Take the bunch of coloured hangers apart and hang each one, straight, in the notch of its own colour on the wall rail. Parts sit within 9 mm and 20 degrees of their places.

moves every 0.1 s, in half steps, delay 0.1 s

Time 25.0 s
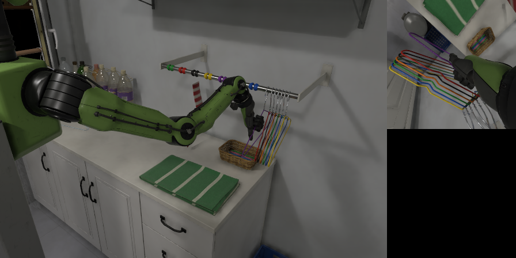C527 R574627492587538469483583553000t554600578i523548559m505547559r488546557e490607447

R501500503499500502500i500501497r500501497
Ri500501497m500501497
R500500500m500501497r500501497
R500502500m500501497r500501497
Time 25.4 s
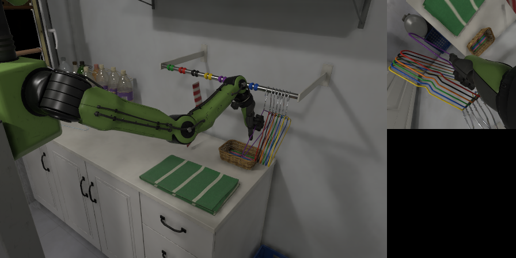C527 R574627492587539469482583553000t554600578i523547556m505546556r488545556e490606448

Rm500501497
R499502502499500502500m500502497r500501497
hold
Rm500502498r500501497
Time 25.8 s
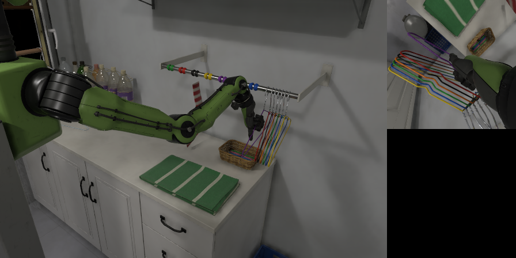C527 R574628492586539469481583553000t554600578i523547556m505545554r488544553e490605448

hold
Rr500501497
R500502500
R500502500499500502500r500501497
hold
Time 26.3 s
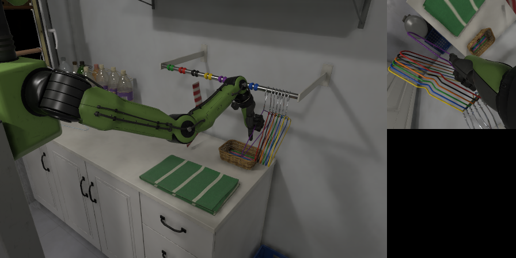C527 R574628492586540469481583553000t554600578i523547556m505545553r488543551e490605448

R499500502r500501497
hold
Rr499502497
hold
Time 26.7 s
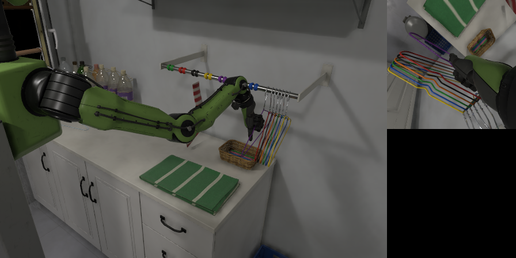C527 R574629492586540469480583553000t554600578i523547556m505545553r488542548e490605449

Rr500502498
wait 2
R497496501499502502500
R496494501
R495490502499502502500
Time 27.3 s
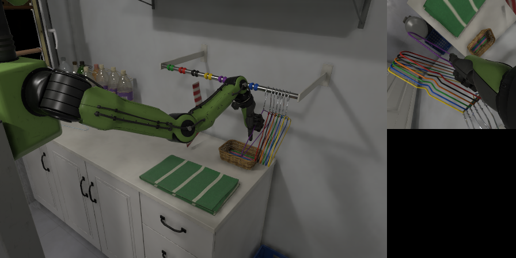C527 R574628492586541468480583553000t554600578i523546556m505545553r488542547e490605449

R492488506501502504500
R485490514501500503500
R479494518501498503500
R481488519502498501500
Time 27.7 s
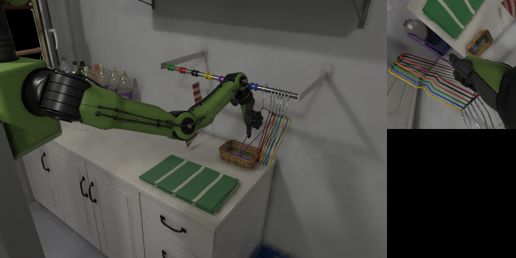C527 R572626494585543468479582553000t554600578i523546556m505545553r488542547e490604450

R488480517502498501500
R497476516502496501500
R505476515501498503500
R511480517503498503500
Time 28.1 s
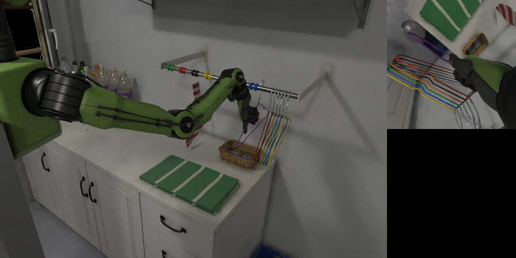C527 R570623497585544471477581554000t554600578i523546556m505545553r488542547e489603452

R512486519502498505500
R512494521502498505500
R512500521503496503500
R510510520503496503500
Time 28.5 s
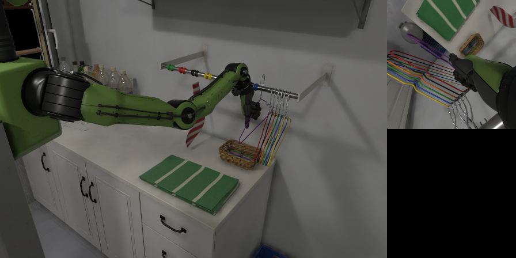C527 R572620501584547473473579555000t554600578i523546556m505545553r488542547e490596457

R509518518503498503500
R504526512
R502530507501500503500
R501534504500500500500
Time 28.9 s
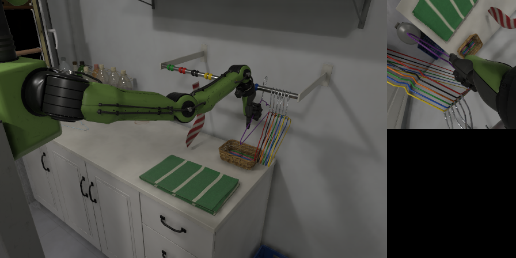C527 R574624505583550475471577556000t554600578i523546556m505545553r488542547e490592459

R500538500
R497544497
R494544494499502497500
R486544497
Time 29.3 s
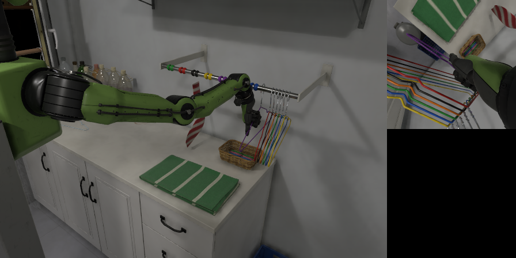C527 R574632504583549475471578556000t554600578i523546556m505545553r488542547e489595459

R478542507500500500500
R465532526501498504500
R452524540504498508500
R442516552505500510500
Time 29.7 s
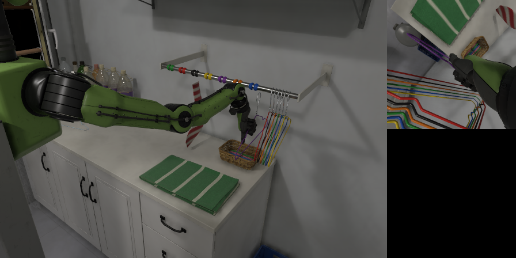C527 R569641506583550475470578556000t554600578i523546556m505545553r488542547e486601458

R434510555505500510500
R430504556507500509500
R428504555507500509500
R429498552507498509500
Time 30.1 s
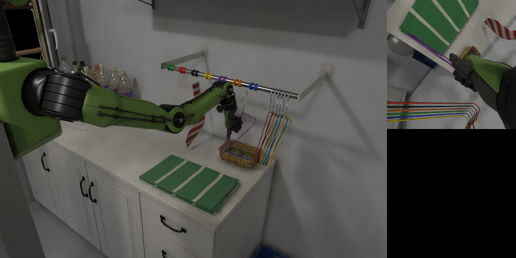C527 R555644518579556477465573559000t554600578i523546556m505545553r488542547e481604463

R433492547506498508500
R445488536506500506500
R457486527505500504500
R468488519503500503500
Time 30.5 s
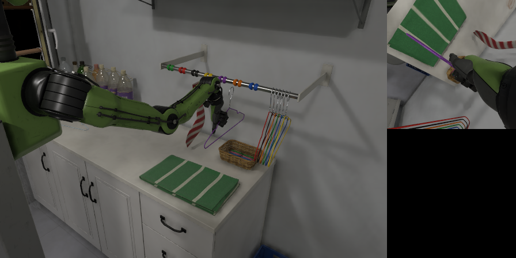C527 R541643527576562480461568562000t554600578i523546556m505545553r488542547e475607467

R479492512501500503500
R489496507
hold
R497500501500500500500
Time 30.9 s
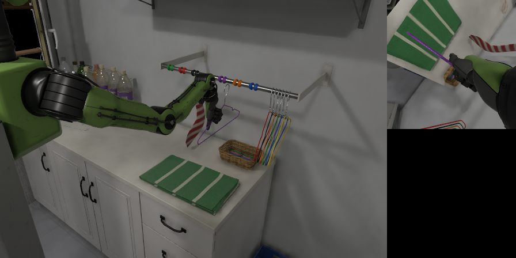C527 R536641530575563482459566563000t554600578i523546556m505545553r488542547e473608469

hold
R500498500
R503490503
R504480506503500499500
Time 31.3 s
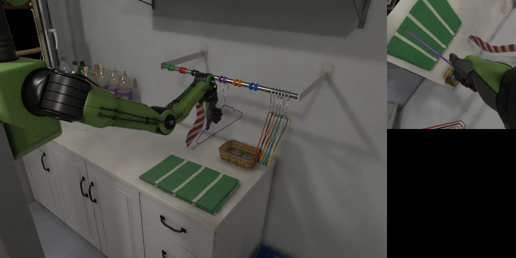C527 R536641530575563482459566563000t554600578i523546556m505545553r488542547e473608469

R505468510
R506460513503500499500
R505458510502500501500
R502460505
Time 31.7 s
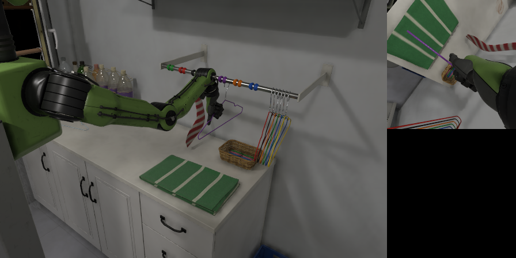C527 R537635532575563483459565564000t554600578i523546556m505545553r488542547e474604470

R500462500
R499466497
R496470494
R494472492
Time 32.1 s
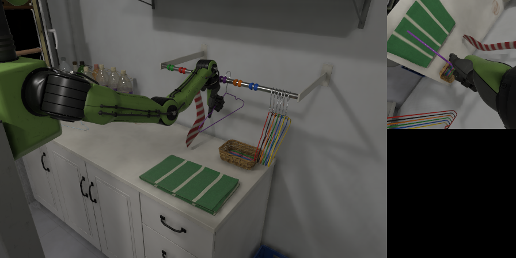C527 R538627533575564483459565564000t554600578i523546556m505545553r488542547e475600472

R492480487
R489488483499502497500
R488496481
R488502481
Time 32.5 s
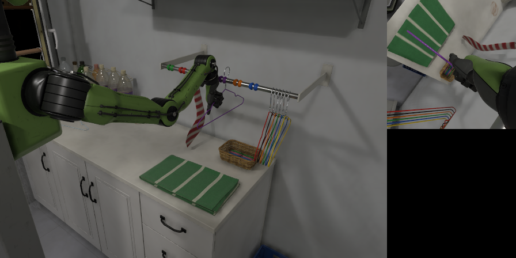C527 R536623530575563483460566564000t554600578i523546556m505545553r488542547e475602471

R488510481
R489518483499502497500
R492522487
R494522492
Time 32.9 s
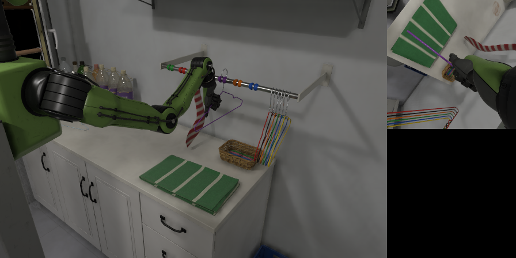C527 R533625526576562482461566564000t554600578i523546556m505545553r488542547e474608468

R496524494
R498524499
R498522499
R498514499
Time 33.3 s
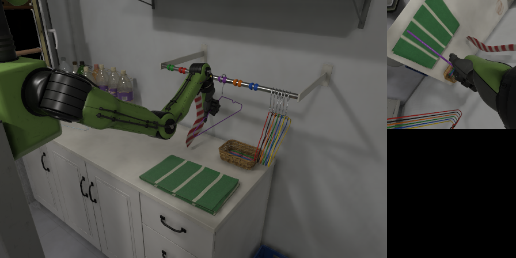C527 R533630525576562481462567564000t554600578i523546556m505545553r488542547e473611466

R499506502
R499502502
hold
hold
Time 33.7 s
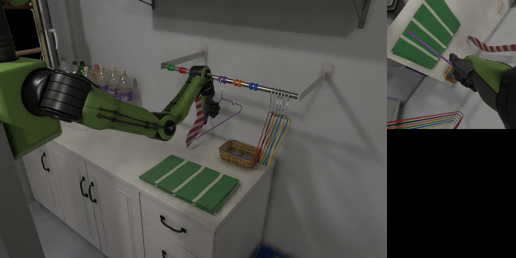C527 R533632525576562481462567564000t554600578i523546556m505545553r488542547e473612465

R499496497497500501500t501499500i500500501m500500501r500499502
R498492495t504498501i499500520m500499522r500497522
R498488495497500501500t508496501i500518542m500517547r500511545
R497488497t508497501i500532543m500538552r499538553
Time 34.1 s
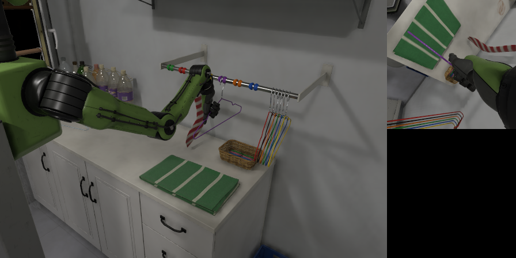C527 R532631524576562480461567563000t557599579i522544568m505542567r488538560e473612466

R497486497t506497501m500535532
R492484497501500498500i501516508r499524512
R483480500509498493500i501508502m500510502r499509502
R473478505517496489500
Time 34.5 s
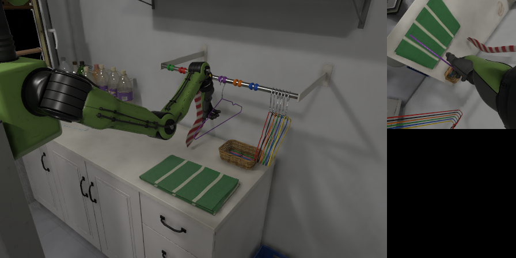C527 R531628524576562481462567563000t564596580i523576604m505578610r487576605e473611466

R467478503519498488500
R468478500521498488500
R472474490522498486500
R476468479522500484500
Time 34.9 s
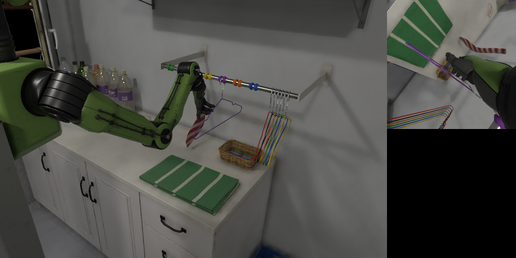C527 R524622525582556492466560572000t564595580i523580605m505584611r486578606e470619462

R478466467520500484500
R478468465520500486500
R485482476512500491500
R497494490503500497500
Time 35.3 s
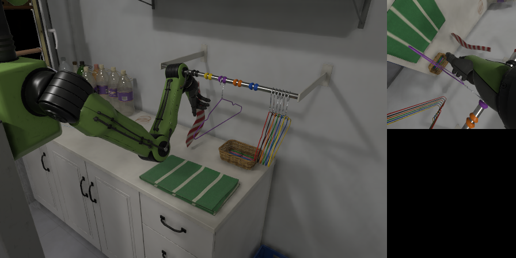C527 R519615519588547500472552581000t564595580i523580605m505584611r486578606e468626454

hold
hold
hold
hold
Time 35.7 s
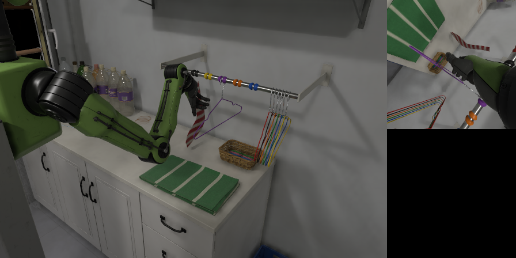C527 R520615518588547500473552581000t564595580i523580605m505584611r486578606e468627453

hold
R498500499
hold
hold
hold
